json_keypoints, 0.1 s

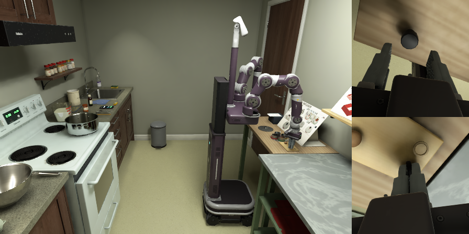R 357 -269 31, 1 0 -100, 68 -73 1, 6. L 250 342 84, 0 0 -100, 27 -96 0, 54. Base. Camera -459 -1726 808, -2 94 -35, 100 2 0
{"right": {"points": [356.3, -269.1, 151.4, 348.3, -259.7, 31.3, 366.1, -278.8, 31.5]}, "left": {"points": [250.7, 342.0, 204.1, 260.5, 306.7, 84.0, 240.3, 377.7, 84.1]}, "base": [0.0, 0.0, 0.000]}

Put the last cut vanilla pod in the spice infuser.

{"right": {"points": [361.3, -243.1, 168.0, 353.9, -232.9, 48.0, 369.7, -253.6, 48.1]}, "left": {"points": [250.2, 342.1, 204.2, 260.1, 306.7, 84.1, 239.9, 377.7, 84.2]}, "base": [-0.1, 0.0, 0.000]}
